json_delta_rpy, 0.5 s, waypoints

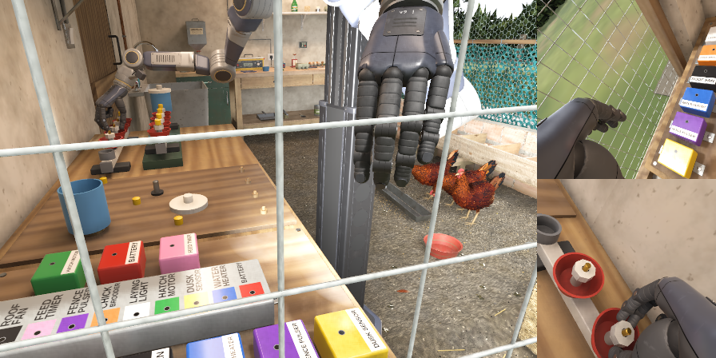R 495 -488 949, -1 -1 -100, 97 24 -1, 29, tips 15 25 125, 23 68 126, 6 69 125, -10 40 66, -21 39 59. L 322 551 1110, 0 0 -100, -77 -64 0, 96, tips 15 12 123, 21 -106 124, 4 -106 125, -13 -107 122, -28 -104 102. Base. Camera 578 801 1221, -43 -82 -38, -88 47 -2

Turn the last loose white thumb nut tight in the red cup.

{"right": {"position": {"x": 1.6, "y": 0.3, "z": 1.3}, "rotation": {"roll": 0.3, "pitch": -0.6, "yaw": 17.3}, "grip": 0.09, "thumb": {"thumb_x": 0.6, "thumb_y": 12.6, "thumb_z": -2.6}, "index": {"index_x": -0.8, "index_y": -7.1, "index_z": -1.6}, "middle": {"middle_x": 0.0, "middle_y": -5.9, "middle_z": -1.7}, "ring": {"ring_x": 0.0, "ring_y": 0.0, "ring_z": -3.0}, "little": {"little_x": 1.0, "little_y": 0.0, "little_z": -2.0}}, "left": {"position": {"x": 0.4, "y": -0.1, "z": 0.0}}, "base": {"forward": -0.2, "left": 0.1, "turn_left": 0.0}}
